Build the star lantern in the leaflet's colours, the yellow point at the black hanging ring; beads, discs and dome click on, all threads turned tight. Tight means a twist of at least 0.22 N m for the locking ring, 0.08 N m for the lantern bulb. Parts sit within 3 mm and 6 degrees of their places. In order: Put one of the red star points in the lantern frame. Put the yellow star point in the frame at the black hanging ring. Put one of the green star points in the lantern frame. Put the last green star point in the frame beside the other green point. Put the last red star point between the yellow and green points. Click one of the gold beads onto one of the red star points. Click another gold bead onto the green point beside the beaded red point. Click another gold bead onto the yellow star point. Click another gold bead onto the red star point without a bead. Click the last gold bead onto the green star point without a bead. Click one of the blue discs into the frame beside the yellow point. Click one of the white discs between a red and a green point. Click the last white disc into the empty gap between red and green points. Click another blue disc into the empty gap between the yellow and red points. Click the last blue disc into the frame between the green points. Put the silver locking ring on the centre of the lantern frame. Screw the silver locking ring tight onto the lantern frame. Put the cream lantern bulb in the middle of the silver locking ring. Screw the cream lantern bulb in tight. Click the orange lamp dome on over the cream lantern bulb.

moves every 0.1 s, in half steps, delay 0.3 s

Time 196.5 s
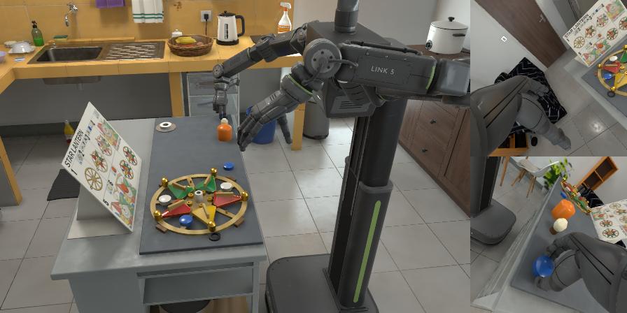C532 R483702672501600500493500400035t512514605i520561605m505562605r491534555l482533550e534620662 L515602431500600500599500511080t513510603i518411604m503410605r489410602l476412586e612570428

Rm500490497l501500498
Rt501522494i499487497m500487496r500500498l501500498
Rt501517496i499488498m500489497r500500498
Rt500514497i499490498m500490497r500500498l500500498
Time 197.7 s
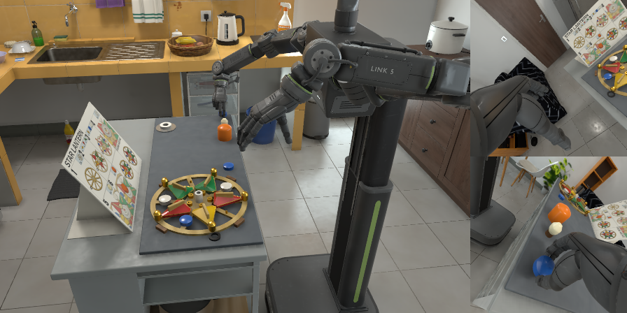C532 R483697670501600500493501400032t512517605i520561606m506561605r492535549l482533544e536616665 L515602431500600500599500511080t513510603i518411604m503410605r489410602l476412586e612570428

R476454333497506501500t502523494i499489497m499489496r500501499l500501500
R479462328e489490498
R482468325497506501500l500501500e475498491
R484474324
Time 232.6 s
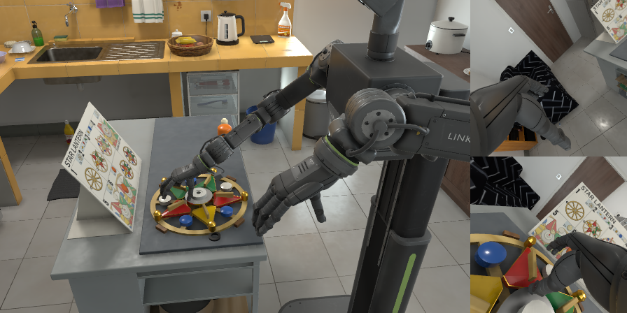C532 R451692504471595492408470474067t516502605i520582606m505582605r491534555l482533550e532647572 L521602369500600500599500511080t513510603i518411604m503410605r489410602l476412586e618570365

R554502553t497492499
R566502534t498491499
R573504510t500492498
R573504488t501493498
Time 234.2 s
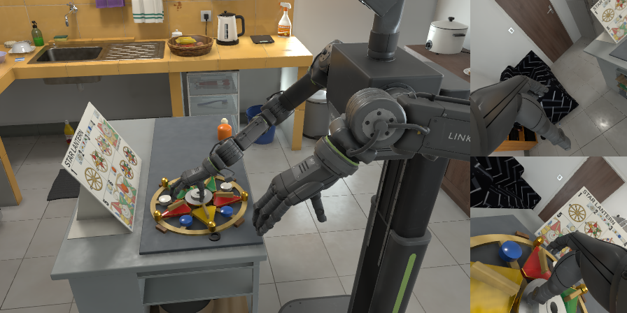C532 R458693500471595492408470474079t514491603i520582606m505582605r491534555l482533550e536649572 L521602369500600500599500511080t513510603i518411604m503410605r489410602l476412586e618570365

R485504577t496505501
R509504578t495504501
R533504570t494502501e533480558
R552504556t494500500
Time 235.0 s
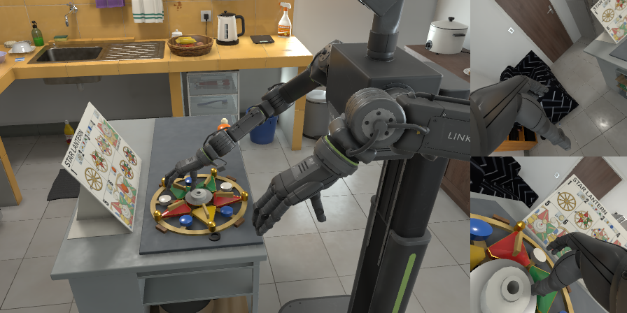C532 R453693515471595492408470474068t514501606i520582606m505582605r491534555l482533550e537643580 L521602369500600500599500511080t513510603i518411604m503410605r489410602l476412586e618570365

R549504448t499493499
R531504434t501492499
R506504430t502493498
R484504430t504493498
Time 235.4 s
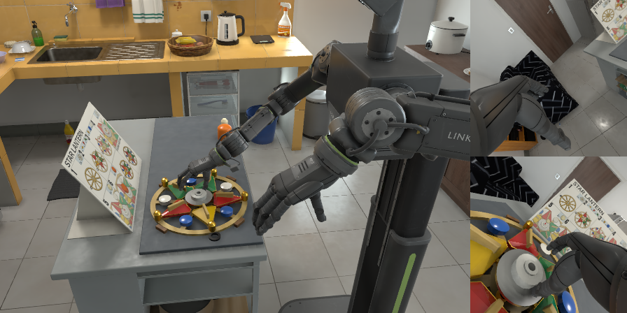C532 R465693514470595492408469474069t509501605i520582606m505582605r491534555l482533550e543644584 L521602369500600500599500511080t513510603i518411604m503410605r489410602l476412586e618570365

R462504441e461516443
R445504456t506496500
R434504480t507499500
R428504503
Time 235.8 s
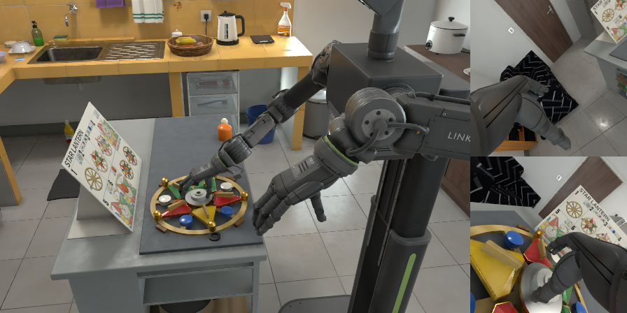C532 R465693504471595492408470474074t508495603i520582606m505582605r491534555l482533550e542649578 L521602369500600500599500511080t513510603i518411604m503410605r489410602l476412586e618570365

R434504528t505505501
R444504549t503505502
R463504564t500505502
R484504575t497505501
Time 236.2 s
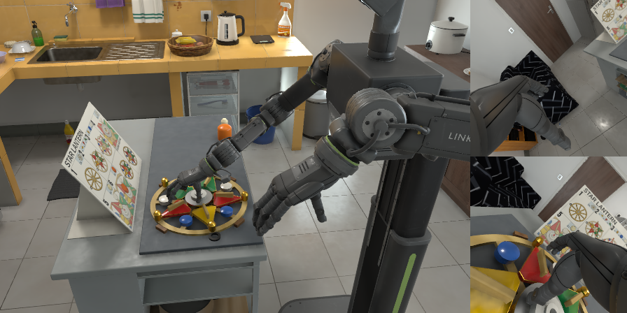C532 R456693500471596492408470474078t515492603i520582606m505582605r491534555l482533550e535649571 L521602369500600500599500511080t513510603i518411604m503410605r489410602l476412586e618570365

R510506576t495505501
R530506570t494504500
R550504555t494501500e540484555
R564504537t494499499
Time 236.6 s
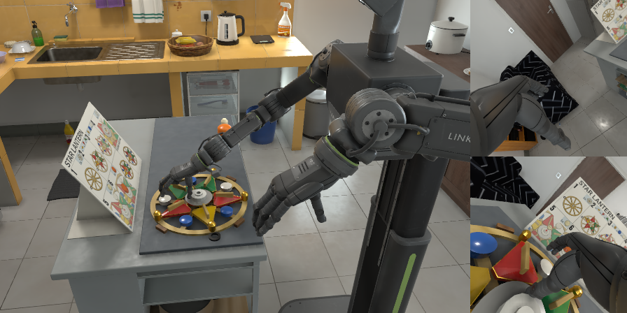C532 R450693509471595492408470474073t518497605i520582606m505582605r491534555l482533550e533646573 L521602369500600500599500511080t513510603i518411604m503410605r489410602l476412586e618570365

R572504514t494497499
R572502493t496495499
R561502476t498494499
R547502469t500493499
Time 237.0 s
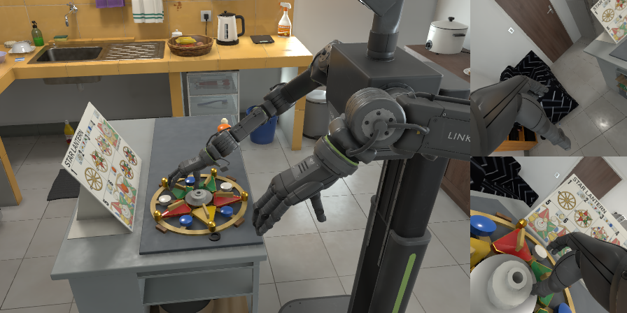C532 R457694516471595492408470474067t513502605i520582606m505582605r491534555l482533550e539643582 L521602369500600500599500511080t513510603i518411604m503410605r489410602l476412586e618570365

R532502470t501494499
R520502477t502494500
Rt503495500
Rt504495500
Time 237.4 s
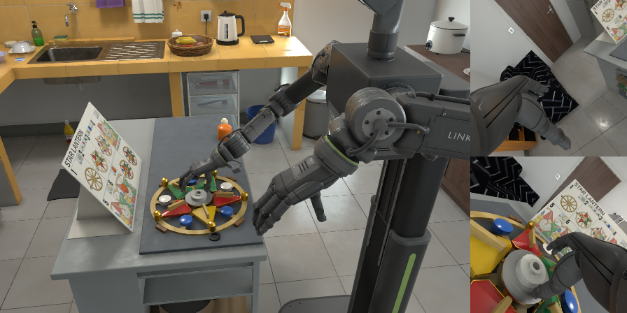C532 R466694513470595492408469474070t509499604i520582606m505582605r491534555l482533550e544645584 L521602369500600500599500511080t513510603i518411604m503410605r489410602l476412586e618570365

R506504499t504495499
Rt504495499
Rt504495499
Rt504495499
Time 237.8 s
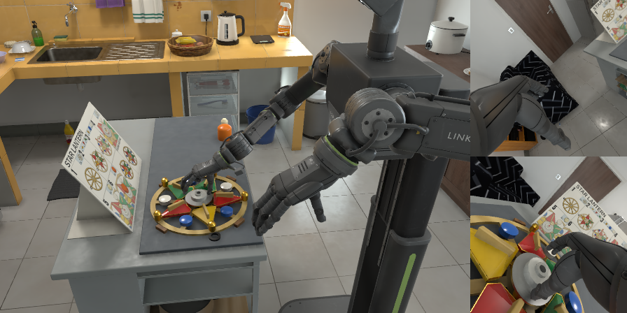C532 R467694511471595492408470474072t510497605i520582606m505582605r491534555l482533550e544646582 L521602369500600500599500511080t513510603i518411604m503410605r489410602l476412586e618570365

hold
Rt503495499
hold
R502504501502482494500t501503500i500496500m500494501
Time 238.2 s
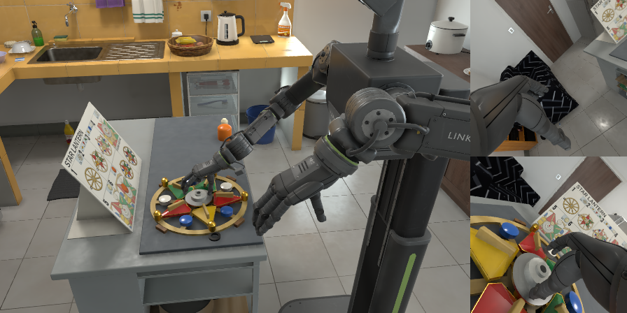C532 R467694511471595492408470474072t513497605i520582606m505582605r491534555l482533550e544646582 L521602369500600500599500511080t513510603i518411604m503410605r489410602l476412586e618570365

R502504501507452483500t500504500
R502504501512424474500i500496500m500495500
R501504503518406469500t499504500i500496500m500495500
R499506504523400469500t498504500i500496500m500495500
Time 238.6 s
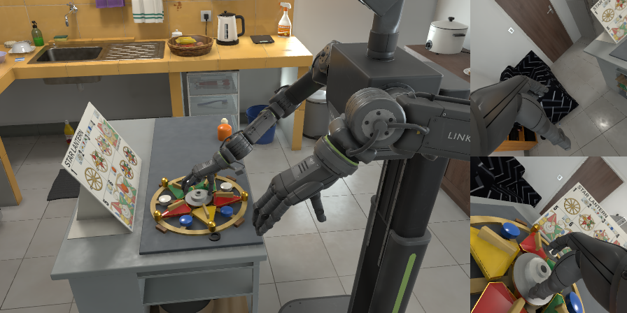C532 R468694511473596491409471470069t513498605i520580606m505579605r491534555l482533550e544646583 L521602369500600500599500511080t513510603i518411604m503410605r489410602l476412586e618570365

R497506508526400472500t499504500i500496500m500495500
R496504509522416478500t499504500i500496500m500495500
R496500507513442487500t499504500i500496500m500495500
Rt499504500i500496500m500495500
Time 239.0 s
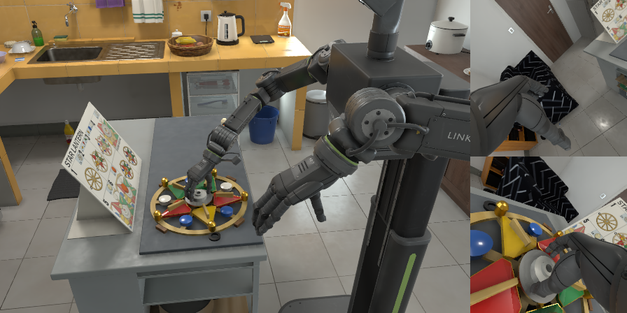C532 R469696510492599494431490429058t514503605i520575606m505573606r491534555l482533550e531632587 L521602369500600500599500511080t513510603i518411604m503410605r489410602l476412586e618570365

Ri500496500m500499500
Rt500504500i500495500
Ri500495500
Rt500499500i500495500
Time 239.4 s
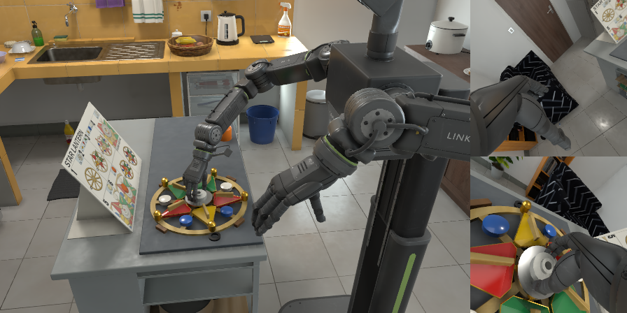C532 R468696511500600500455500411049t513508605i520570606m505568606r491534555l482533550e521622583 L521602369500600500599500511080t513510603i518411604m503410605r489410602l476412586e618570366

Rt500504500i499498500m500496499
Rt501514498i499494499m500492498r500500498l500500498
R503500502t501524496i499490498m500488497
Rt502525495i499489498m500488497r500500497l501500498
Rt502525495i499487498m500486497l501501498
Ri498486498r500500498
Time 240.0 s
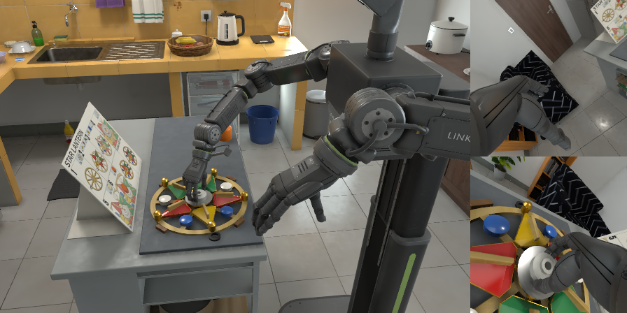C532 R468696511501600500456501410045t513510605i520566605m505568605r491534554l482533549e521621583 L521602369500600500599500511080t513510603i518411604m503410605r489410602l476412586e618570366

R503500499500506500500r500500498l500500498
R503504499500518500500r500500498l500500498
R503506502500528500500
R503506502500536500500i499487498r500500498l500500498e507506504
R503506502500538500500
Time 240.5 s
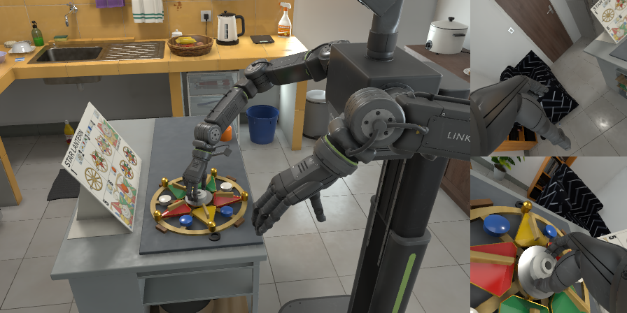C532 R468696511501600500456501410043t512511605i520566605m505567605r492534552l482534547e521621583 L521602369500600500599500511080t513510603i518411604m503410605r489410602l476412586e618570366

R503504502500540500500
R503504502500540500500t505525495r500501498l500501499
R503504502500540500500
R503504502500540500500
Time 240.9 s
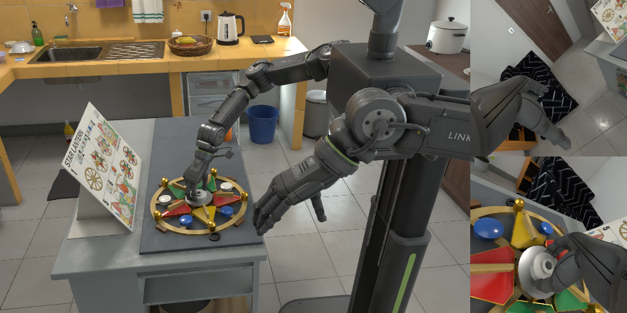C532 R468697511501600500442501419043t511511605i521566605m505567605r492534549l482534544e522622584 L521602369500600500599500511080t513510603i518411604m503410605r489410602l476412586e618570366

R503504502499540502500
R503504502499540502500
R503504502500540500500
R502504501500540500500
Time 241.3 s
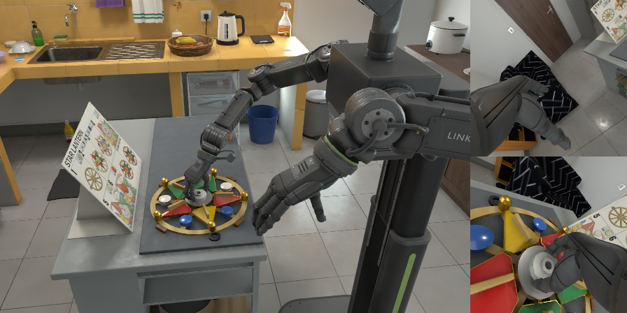C532 R468697511501600500426501432043t512511605i521566605m505567605r492535548l482535543e524625584 L521602369500600500599500511080t513510603i518411604m503410605r489410602l476412586e618570365

R503504499500540500500
R504504501502540501500
R504504501502540501500
R503504502500540500500t507525495r500501499l500500499
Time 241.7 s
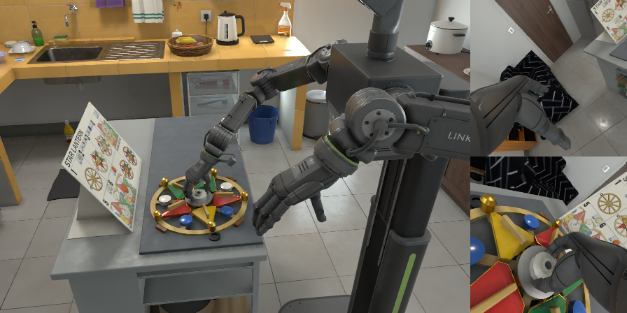C532 R468697511501600500414500449043t512511605i521566605m505567605r492535548l482535543e526629584 L521602369500600500599500511080t513510603i518411604m503410605r489410602l476412586e618570366

R502504501500540500500e500520481
R502504504500538500500t511525495i496487498
R502504501500530500500
R504504501500522500500
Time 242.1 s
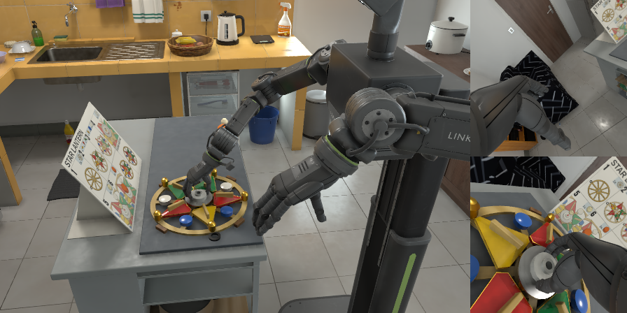C532 R468697511500600500405500468042t508511604i522565605m506567605r492535547l482535543e528633582 L521602369500600500599500511080t513510603i518411604m503410605r489410602l476412586e618570365

R503504499500516500500
R503504499500514500500
R503504499500514500500
R503504499500518500500t504525494i498486497m500488497r500501500
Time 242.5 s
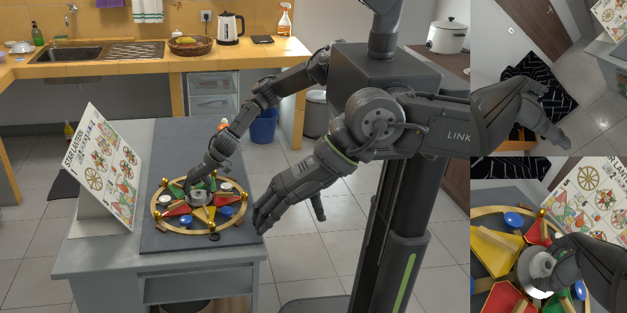C532 R468697511500600500401500484043t514511605i520566606m505566605r492535547l481535542e528635580 L521602370500600500599500511080t513510603i518411604m503410605r489410602l476412586e618570365

R503504499500526500500
R503504499501530498500
R504502501503526499500
R504502501501522498500
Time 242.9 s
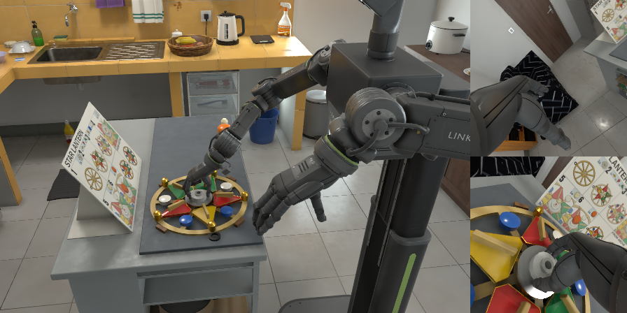C532 R468697511500600500400500492043t513511605i520566606m505566605r492536547l481535542e528636578 L521602369500600500599500511080t513510603i518411604m503410605r489410602l476412586e618570365

R503502502500518500500
R503502502500516500500t509525495
R503502502500516500500
R502498501500498500500t511525495
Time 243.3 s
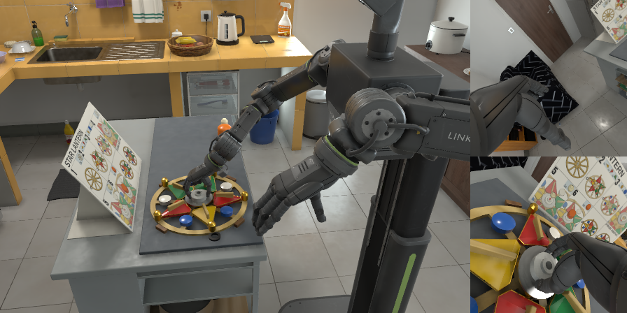C532 R468697511500600500400500505043t510511604i521566605m505567605r492536547l481535542e527639576 L521602369500600500599500511080t513510603i518411604m503410605r489410602l476412586e618570365

hold
hold
hold
R502500501
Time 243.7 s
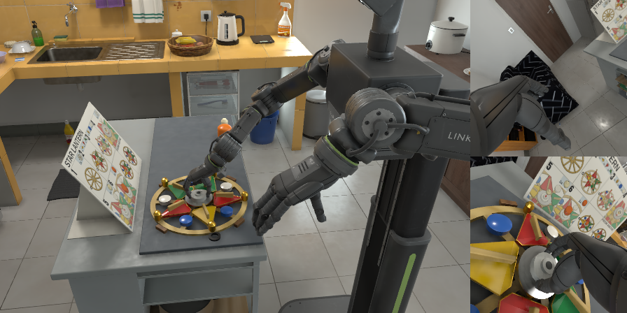C532 R468697511500600500401500511043t510511604i521566605m505567605r492536547l481535542e527640575 L521602369500600500599500511080t513510603i518411604m503410605r489410602l476412586e618570366

Rt508520497i498490499m500491498
R502500501500496500500t503507500i499497500m500497500
R502498501500492500500t500499500i500501500m500501500
R502498501500488500500t500499500i500501500m500501500
R503494502500488500500t500498500i500502500m500502500
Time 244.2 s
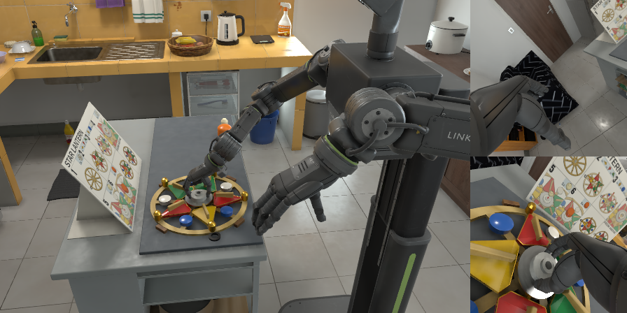C532 R468697511500600500400500507043t511511604i521566605m505567605r492536547l481535542e528639575 L521602369500600500599500511080t513510603i518411604m503410605r489410602l476412586e618570366

R502478504t500498500i500502500m500502500
R501462510t501494500i500505500m500505500r500499501l500500501
R495450544t501496500i499504500l501498502
R489450586499500497500t501498500m501502500r500498505l500499503
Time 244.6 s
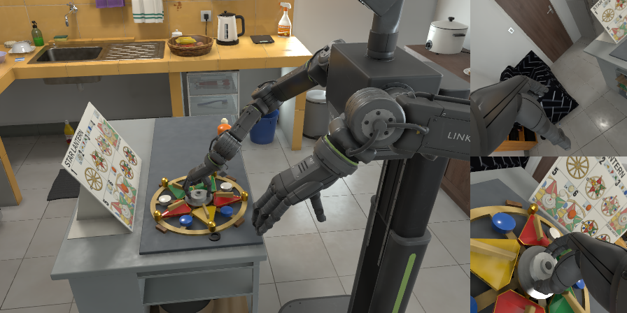C532 R468696511500600500400500502047t511509604i521568605m504569606r492536547l481535542e528638576 L521602369500600500599500511080t513510603i518411604m503410605r489410602l476412586e618570366

R483456630t501501500r500499504l501498504e532434586
R482466658499502494500l500500505
R485474675499504494500r500500504
R489480680500504493500r500499504
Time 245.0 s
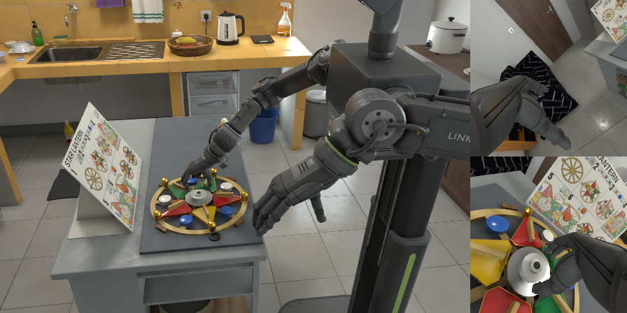C532 R468690515501600500400501500056t512504604i520572605m505573606r492535549l482533544e529635581 L521602369500600500599500511080t513510603i518411604m503410605r489410602l476412586e618570366

R494484683500504493500r500499503
R498486684500504493500l501500501
R504488682499504494500
R509490681499504494500
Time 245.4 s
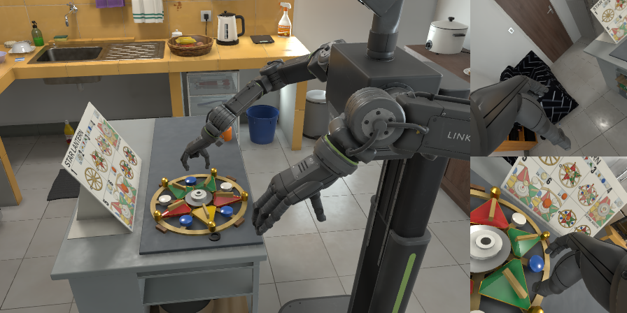C532 R465686540504600500400504501055t512505604i520572605m505573606r492534554l482533549e536623595 L521602370500600500599500511080t513510603i518411604m503410605r489410602l476412586e618570366

R517492681501504496500
R521492682502504494500
R528496682502504494500
R535496679500504493500
